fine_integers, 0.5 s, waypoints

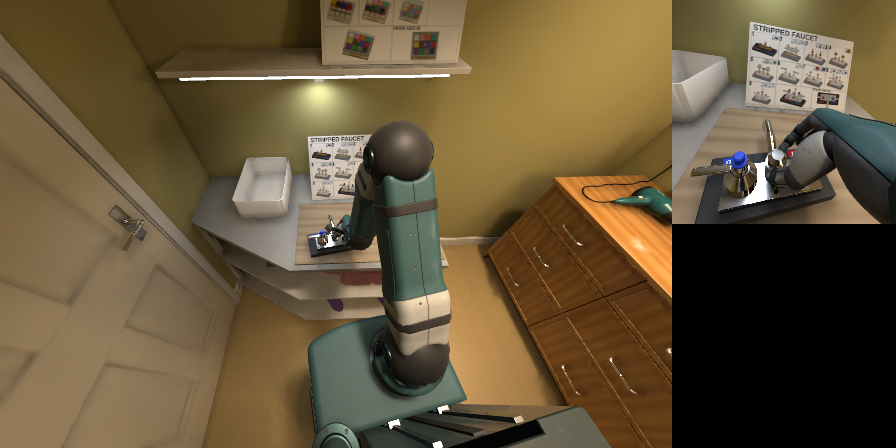R 532 46 106, 28 43 -86, 84 -54 0, 17, tips 14 24 125, 15 68 125, 7 43 63. Base. Head -12 52. Camera 14 157 821, 61 -13 -78, -21 -98 0
53234,4600,10562,-24636,-13383,-6868,1681,1447,2401,12470,1511,6825,12529,668,4337,6342,0,0,0,-2110,9003

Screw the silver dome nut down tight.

53370,4877,10649,-22786,-20467,-1575,1716,1462,2360,12474,1524,6763,12521,668,4334,6800,-4,0,0,-2110,9003
